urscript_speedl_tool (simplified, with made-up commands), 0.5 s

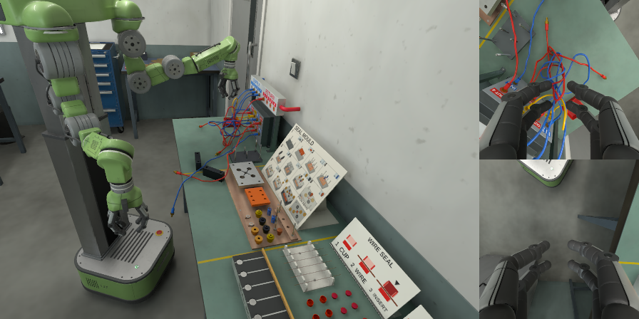R -295 633 606, 0 100 0, 94 0 35, 27, tips 18 -21 147, 18 21 146, -18 22 146, -18 -21 146. L -31 488 1453, -1 100 -4, -87 1 49, 22, tips 19 19 146, 18 -19 146, -18 -20 147, -18 20 146. Base. Camera 756, 3 52 85, 100 -6 0

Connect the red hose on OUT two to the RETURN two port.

right: speedl(in_tool([0.000, 0.001, 0.000, 0.00, 0.00, 0.00]), a=5)
right: rq_move(202)
right: set_thumb([0.000, 0.000, 0.000])
right: set_index([0.000, 0.000, 0.000])
right: set_middle([0.000, 0.000, 0.000])
right: set_ring([0.000, 0.000, 0.000])
left: speedl(in_tool([-0.044, 0.152, 0.076, 0.06, 0.06, -0.94]), a=5)
left: rq_move(209)
left: set_thumb([0.000, 0.000, 0.000])
left: set_index([0.000, 0.000, 0.000])
left: set_middle([0.000, 0.000, 0.000])
left: set_ring([0.000, 0.000, 0.000])
set_base([0.000, 0.000, 0.000])
